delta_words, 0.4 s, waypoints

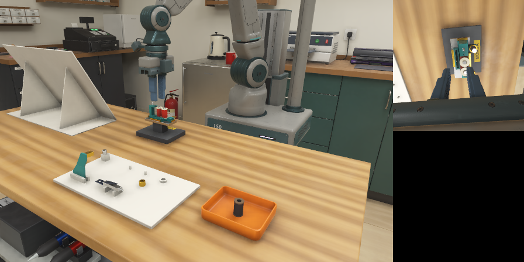R -117 215 863, 0 100 0, 54 0 84, 26. Base. Camera 353, 0 36 93, 100 -1 0

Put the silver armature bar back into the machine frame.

R left 29 down 11 near 161 tipaway 0 B500500500
